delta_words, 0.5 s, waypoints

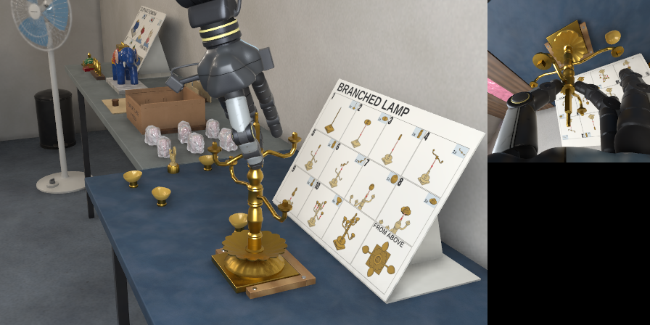R 20 300 886, 29 96 -1, 9 -2 100, 19, tips 0 -23 175, 30 98 175, 0 19 178, -30 95 176. Base. Camera 522, 0 34 94, 100 -1 0

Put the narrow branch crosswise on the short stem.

R left 2 up 3 away 1 open 7t500495500i500501500m500505500r500501500 B500500500
